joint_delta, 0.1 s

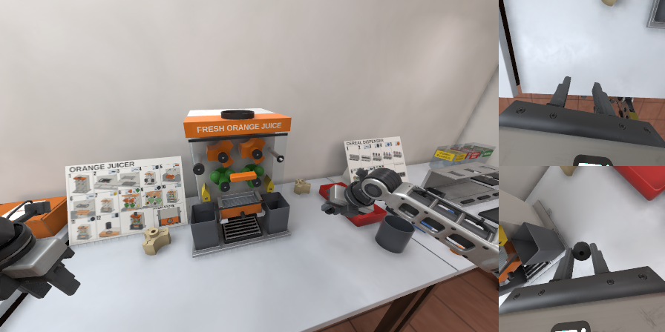R joints 45 58 -39 100 57 -71 -131, 553 -323 166, 57 9 -82, -24 -93 -27, 31. L joints 122 85 -120 127 87 -83 -138, 353 340 192, 15 0 -99, 0 -100 0, 42. Torso joints 391. Base. Camera 132 -8 537, 90 -8 -42, -9 -100 0

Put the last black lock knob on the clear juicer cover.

R488517494582433569454469 B500500500
